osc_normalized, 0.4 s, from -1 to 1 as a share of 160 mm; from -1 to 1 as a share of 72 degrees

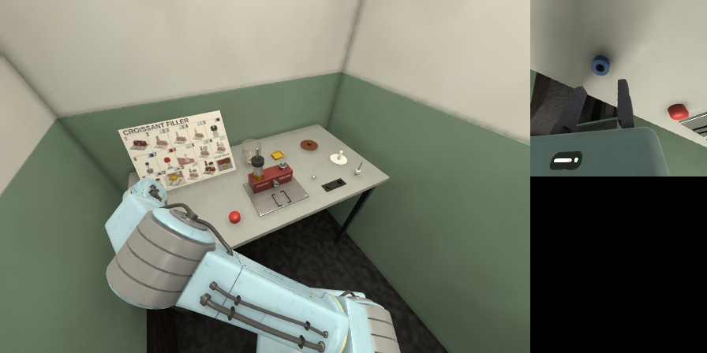R 300 542 66, 0 -1 -100, 99 -15 0, 48. Base. Head 5 45. Camera 21 192 646, 70 6 -71, 8 -100 0

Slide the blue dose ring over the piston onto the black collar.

[-0.029, 0.033, -0.019, -0.002, -0.002, 0.019, -0.34, 0.000, 0.000, 0.000, 0.000, 0.000]
